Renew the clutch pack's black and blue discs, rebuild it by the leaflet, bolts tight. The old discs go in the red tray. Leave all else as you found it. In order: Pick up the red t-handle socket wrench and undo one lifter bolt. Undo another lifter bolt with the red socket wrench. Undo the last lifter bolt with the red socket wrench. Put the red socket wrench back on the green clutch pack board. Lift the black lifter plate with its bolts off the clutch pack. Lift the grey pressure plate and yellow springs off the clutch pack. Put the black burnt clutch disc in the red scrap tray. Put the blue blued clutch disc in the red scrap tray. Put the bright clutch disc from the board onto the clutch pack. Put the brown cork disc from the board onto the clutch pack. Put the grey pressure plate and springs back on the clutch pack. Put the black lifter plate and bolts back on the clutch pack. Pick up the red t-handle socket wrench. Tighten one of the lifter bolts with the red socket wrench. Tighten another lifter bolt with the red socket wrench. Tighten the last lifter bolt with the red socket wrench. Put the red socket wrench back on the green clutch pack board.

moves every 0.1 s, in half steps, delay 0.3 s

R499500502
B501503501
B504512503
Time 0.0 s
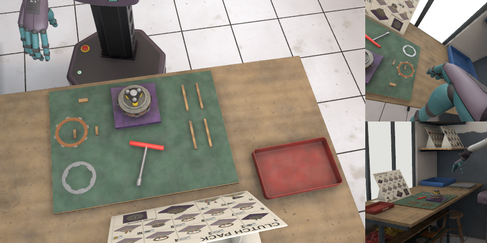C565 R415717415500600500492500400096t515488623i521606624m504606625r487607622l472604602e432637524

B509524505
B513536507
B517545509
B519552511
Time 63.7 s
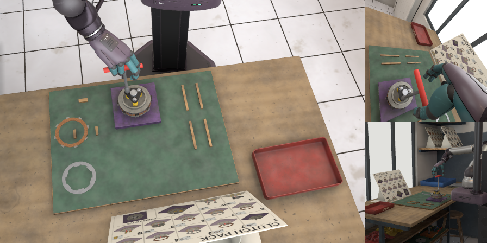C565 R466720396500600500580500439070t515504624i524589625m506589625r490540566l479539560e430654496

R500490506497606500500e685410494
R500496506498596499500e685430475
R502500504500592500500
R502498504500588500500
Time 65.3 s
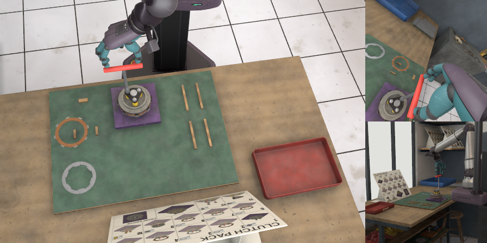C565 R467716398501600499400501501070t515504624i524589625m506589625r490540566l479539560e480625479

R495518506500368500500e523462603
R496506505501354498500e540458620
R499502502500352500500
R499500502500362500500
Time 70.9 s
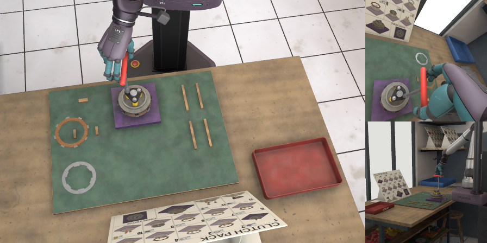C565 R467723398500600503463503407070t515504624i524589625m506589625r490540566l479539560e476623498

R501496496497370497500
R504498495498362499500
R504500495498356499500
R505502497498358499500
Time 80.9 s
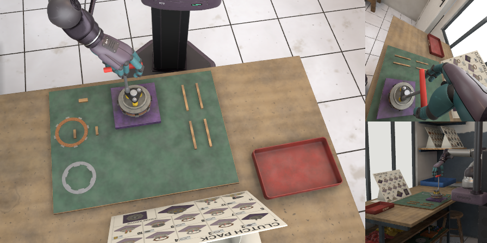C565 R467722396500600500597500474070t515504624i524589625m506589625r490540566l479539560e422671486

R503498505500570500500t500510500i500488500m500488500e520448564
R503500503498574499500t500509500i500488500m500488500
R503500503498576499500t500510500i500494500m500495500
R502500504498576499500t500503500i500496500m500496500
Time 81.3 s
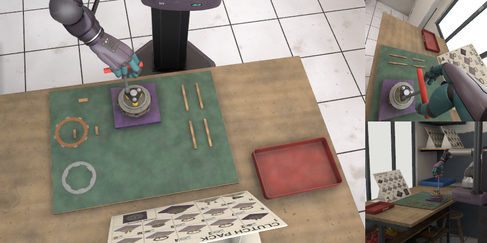C565 R467722396500600500589500455044t515517625i524575625m506576625r490540566l479539560e424665493

R503500505500576500500t500504500
R503498505500574500500t500504499i499496499m500497499
R505500504500570500500t500501500i500498500m500499500
R503500503499554502500t500505500i500495500m500495500
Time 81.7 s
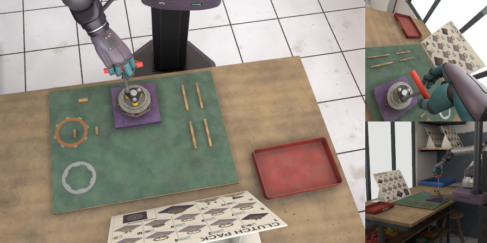C565 R467722396500600500566500425026t515526625i524567626m506568625r490540566l479539560e429656500

hold
Rt500505500i500495500m500495500
R499498502t500505500i500495500m500495500
Rt500505500i500495500m500495500
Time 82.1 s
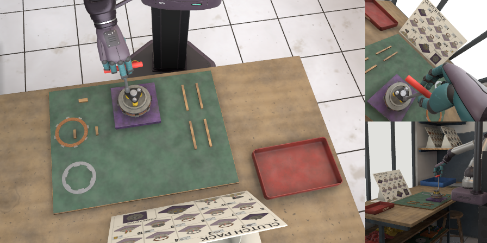C565 R467722397500600501532500405020t515528624i524563625m506565625r490540566l479539560e444640504

Rt500500499i500499500m500495500
Rt501506498i499497499m500498499
Rt501513495i498494497m500496497r500500497l500500497
Rt502520493i498491496m500494496l501500497
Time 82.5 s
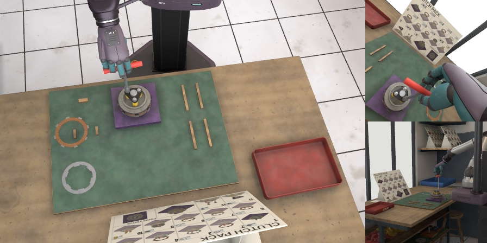C565 R467722397500600500527500404011t515532625i524558626m506559626r490540566l479539560e447638504

Rt502518494i498492497r500500497
Rr500500497l501501497
Rr500500497
Rr500500497
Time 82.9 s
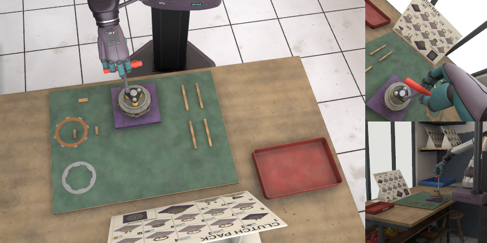C565 R467722397500600500527500404008t515534624i524557625m506558625r490540564l479539558e447638504

Rt501516495i499491497r500500497l500500498
hold
Rr500501497l500500498
hold
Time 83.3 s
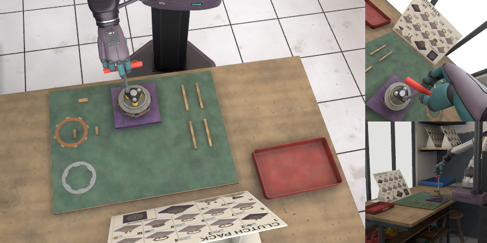C565 R467722397500600500527500404008t515535624i523558625m507558625r490540560l479540555e447638504

hold
Ri498492497r499501499l500501499
hold
hold
R502498501t502516495r500502499l500501499
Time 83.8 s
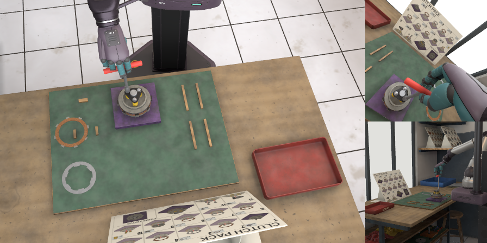C565 R467722397500600500527500404008t515535624i524557625m507558625r490541557l479540552e447638504

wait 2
R502490501
R502482501
R500472500
R500466500
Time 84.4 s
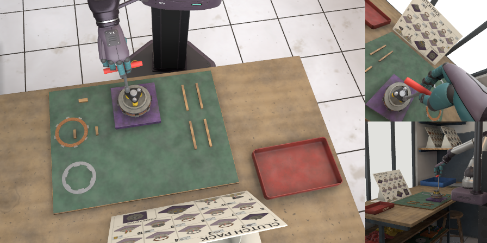C565 R467722397500600500527500404008t515535624i524557625m507558625r490543556l478542551e447638504

R500470500
hold
hold
hold
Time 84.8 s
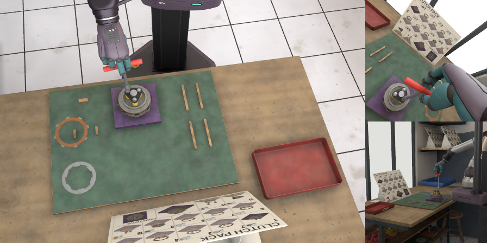C565 R467719397500600500527500404008t515535624i524557625m507558625r490543556l478542551e448637505

hold
R505498497500526500500
R509498492500552500500
R516500487500572500500
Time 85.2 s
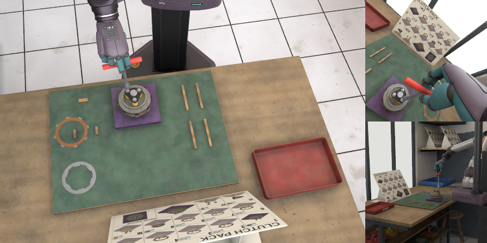C565 R467717396500600500527500404008t515535624i524557625m507558625r490543556l478542551e448637505

R518500484502580501500m499492496
R517498486500580500500e668444453
R514494486499578502500e631466459
R514492486499578502500e585484464
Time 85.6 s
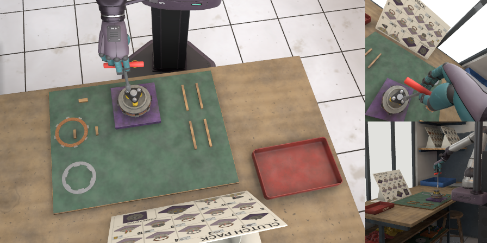C565 R469717395500600501500501400008t515535624i524557625m507558625r490543556l478542551e461628503

R513492485499582502500e543494461
R513494485497580503500i499493498m500494498
R510498485497576503500
R507504488497558503500
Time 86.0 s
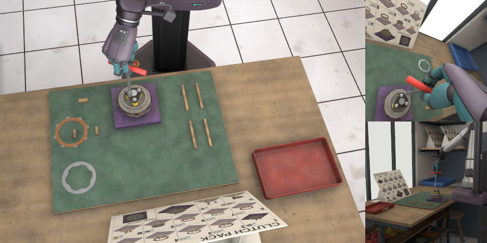C565 R472717393501600502457502410000t516540623i523555624m506555623r490543556l478542551e484621495

R504512493499536502500
R501516498
R502520501500506500500
R500516503
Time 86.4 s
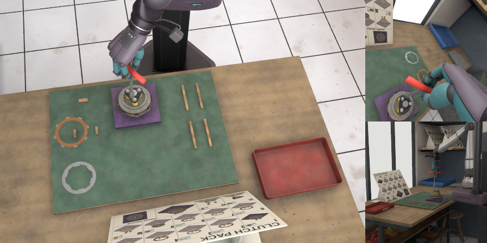C565 R474717390500600501426501433000t516540623i524554625m506555624r490543556l478542551e485622488

Rt500512496
hold
hold
hold
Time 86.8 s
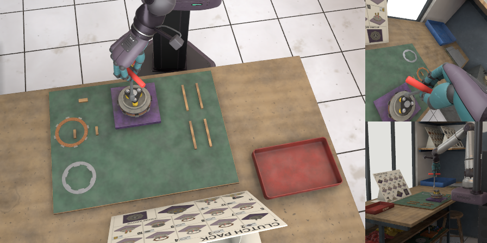C565 R474721390500600501423500436000t516540623i524554625m506554624r490543556l478542551e484622484

hold
hold
R497498503
hold
hold
R497498503
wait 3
R500506503507508495500
R500512503513512490500
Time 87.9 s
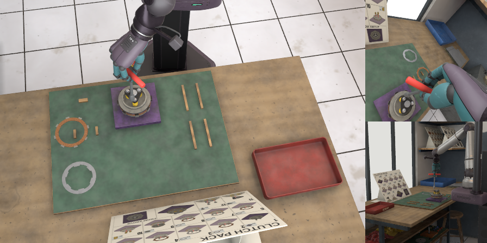C565 R473721390500600501423501436000t515540623i524554625m506555624r490543556l478542551e483623484

R500512503513512490500
hold
hold
hold
Rt499511496
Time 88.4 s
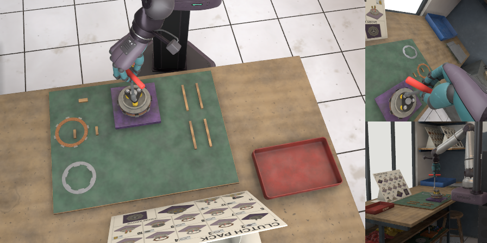C565 R474723390504600506420507440000t515540623i524554625m506555624r490543556l478542551e481624481

hold
R499500502
R499504502
R499508502
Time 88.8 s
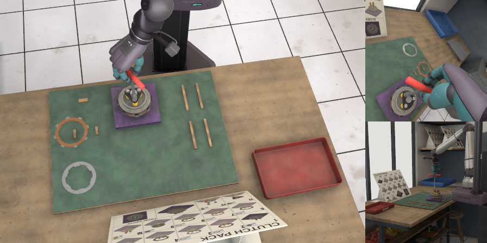C565 R474723390505600507419508442000t515540623i524554625m506555624r490543556l478542551e480624481

R499508502
R499506502
hold
hold
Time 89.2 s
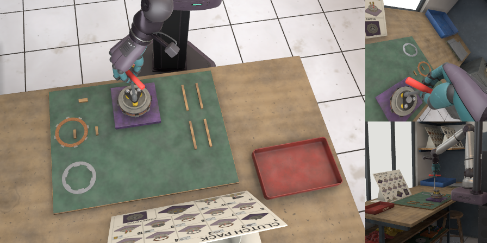C565 R474724390505600507419508442000t515540623i524554625m506555624r490543556l478542551e480624480

R499500504
hold
hold
R500502503
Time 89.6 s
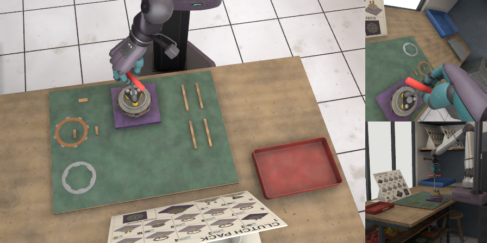C565 R474725390505600507419508441000t515540623i524554625m506555624r490543556l478542551e480624479

R500504503t500508497i499495498m500495498
R500506503t500503499i500498499m500498499
R499502502t500499500i500501500m500501500
Rt500497500i500504500m500503500
Rt500495500i500506500m500506500
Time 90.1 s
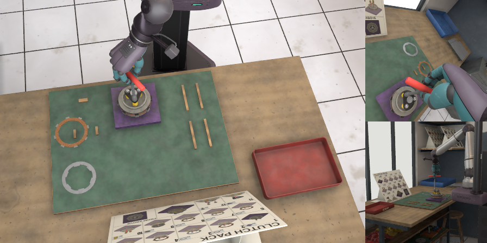C565 R474725390505600507419508442000t515540623i524554625m506555624r490543556l478542551e480624479

Rt500482500i501518500m500519500r500498504l500498504
Rt500471501i500528501m500525501r500499503l500499503
Rt500474501i500526501m500525501r500498507l501498506
Ri499515500r500500504l501500503
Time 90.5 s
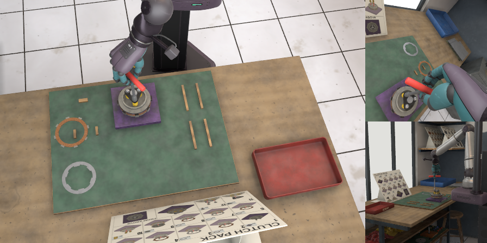C565 R474726390505600507419508441006t515536623i524557625m506558624r490543556l478542551e479625479

Rr500500504l500500503
Rr500500502l500500502
Rr500500502
R499498504499500502500
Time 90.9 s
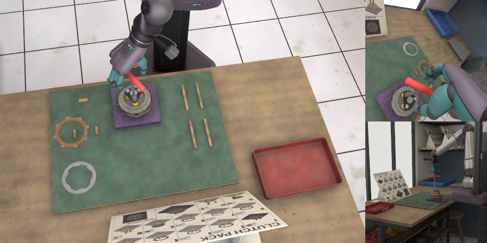C565 R474726390505600507419508441062t515508625i524586626m506586625r490541562l479540556e479625479

R496498507493500505500r500500502l501500501
R494498510485500508500r500499501
R494500510485496508500r500499501
R496500507491488505500l500499501
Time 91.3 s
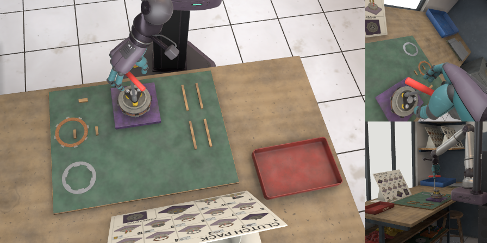C565 R473726390505600507419508441066t515506625i524587625m506587625r490541565l478540558e480624479

R496498505496474502500
R496498502499458502500e498496527
R497494500500444500500
R499490502500434500500
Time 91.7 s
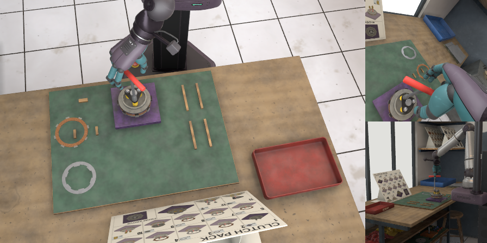C565 R473726391500600500420501439066t515506625i524587625m506587625r490540566l479540559e482623482

R499486502498422499500
R498484499498414499500e438510542
R497486497498406499500e377534543
R495490496498402499500e318568543
